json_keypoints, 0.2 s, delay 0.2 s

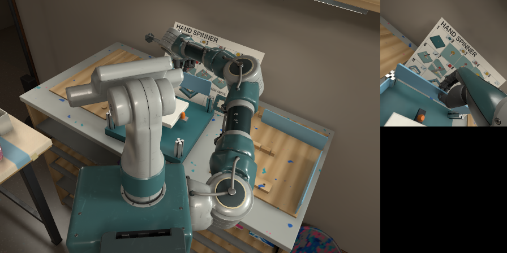R 752 -149 1023, 4 -3 -100, 83 -55 5, 0, tips 15 38 124, 24 52 125, 6 53 125, -10 42 56, -22 42 51. Base. Camera -275 -7 1708, 72 -14 -68, -11 -99 9
{"arm": {"points": [746.8, -145.6, 1143.1, 743.5, -143.9, 1022.7, 760.2, -154.9, 1023.8], "thumb": [15.0, 38.1, 123.9], "index": [23.8, 51.9, 125.5], "middle": [5.9, 52.6, 125.4], "ring": [-9.9, 42.5, 56.0], "little": [-21.9, 42.3, 50.9]}, "base": [0.0, 0.0, 0.000]}

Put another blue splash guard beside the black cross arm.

{"arm": {"points": [746.9, -146.2, 1133.9, 743.7, -144.6, 1013.6, 760.4, -155.5, 1014.6], "thumb": [16.6, 51.9, 119.0], "index": [21.9, 44.8, 122.6], "middle": [5.5, 45.9, 122.1], "ring": [-10.1, 42.0, 56.5], "little": [-21.5, 42.3, 50.9]}, "base": [0.1, 0.1, 0.000]}
